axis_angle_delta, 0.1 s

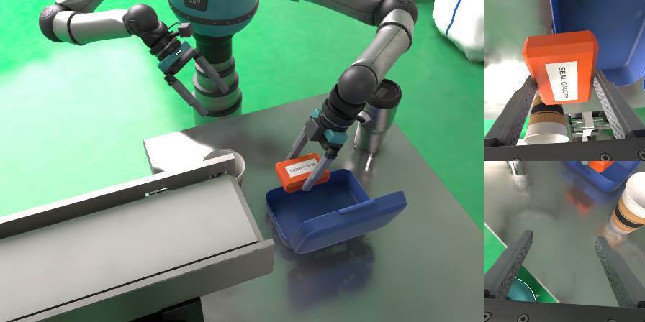R 286 147 129, 6 75 -66, 100 -9 0, 80. L 368 392 85, 31 -29 -91, 71 71 1, 70. Camera 1006 556 883, -59 -27 -76, -42 91 0

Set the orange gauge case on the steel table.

right position: 0.0 0.0 0.0
left position: -2.4 -4.6 0.1; rotation: -0.70 0.56 -0.45 0.3; gripper: 6.6
